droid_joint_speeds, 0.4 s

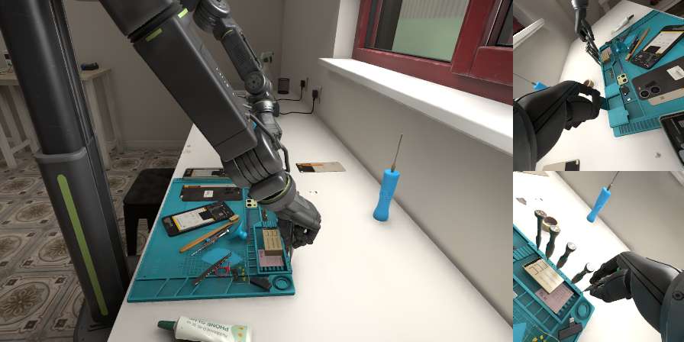R joints 22 70 -79 72 9 0 81, 367 -489 833, -8 7 -99, 100 -3 -8, 1, tips 11 32 104, 20 47 106, 5 44 105, -8 34 52, -18 34 47. L joints 58 -2 -120 53 113 -18 -45, 421 -119 842, -6 0 -100, -13 99 1, 0, tips 28 -65 79, 24 -89 104, 5 -33 54, -8 -32 49, -18 -31 46. Torso joints 924. Base. Camera 189 -866 1180, 25 86 -45, 96 -26 2

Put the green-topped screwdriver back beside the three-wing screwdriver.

[-0.01, -0.02, 0.01, -0.03, 0.00, 0.01, -0.01, 1.00, 0.000, 0.000, 0.000, 0.000, 0.000, 0.000, 0.000, 0.000, 0.000, 0.000, 0.000, 0.000, 0.000, 0.000, 0.000, 0.00, 0.00, 0.00, 0.00, 0.00, 0.00, 0.00, 1.00, 0.000, 0.000, 0.000, 0.000, 0.000, 0.000, 0.000, 0.000, 0.000, 0.000, 0.000, 0.000, 0.000, 0.000, 0.000, 0.000, 0.000, 0.000, 0.000]
